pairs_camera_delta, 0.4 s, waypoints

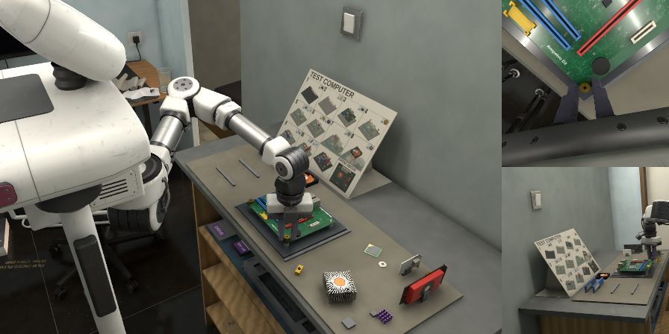R 96 177 1130, 0 83 56, 100 -3 3, 21. Base. Camera 827, 0 -84 -55

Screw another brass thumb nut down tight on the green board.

position x=+0 y=+0 z=+0 rotation rx=+0.0 ry=-26.7 rz=-17.6 grip=-21 | base forward=+0 left=+0 turn_left=+0.0
